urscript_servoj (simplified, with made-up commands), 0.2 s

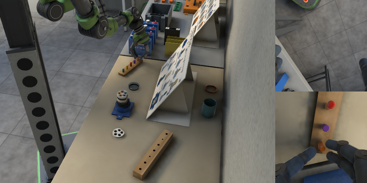R joints -47 19 61 -35 -80 -93, 448 98 890, -11 1 -99, -81 58 10, 15, tips 0 -17 146, 12 16 147, -12 16 147. L joints 31 -16 126 -42 -105 -104, 272 421 1042, 0 0 -100, -51 86 0, 126, tips 0 75 145, 12 -74 147, -12 -74 147. Torso joints 813. Base. Camera 55 -1268 1802, 21 74 -64, 96 -27 0
right: servoj([-0.8189, 0.3339, 1.0716, -0.6136, -1.4050, -1.6247])
right: rq_move(224)
right: set_thumb([0.000, -0.017, 0.146])
right: set_index([0.012, 0.016, 0.147])
right: set_middle([-0.012, 0.016, 0.147])
left: servoj([0.5484, -0.2849, 2.2042, -0.7258, -1.8242, -1.8132])
left: rq_move(0)
left: set_thumb([0.000, 0.075, 0.145])
left: set_index([0.012, -0.074, 0.147])
left: set_middle([-0.012, -0.074, 0.147])
set_torso([0.813])
set_base([0.000, 0.000, 0.0000])

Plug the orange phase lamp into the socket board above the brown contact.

right: rq_move(243)
right: set_thumb([0.000, -0.012, 0.146])
right: set_index([0.012, 0.011, 0.147])
right: set_middle([-0.012, 0.011, 0.147])
set_base([0.000, 0.000, -0.0001])
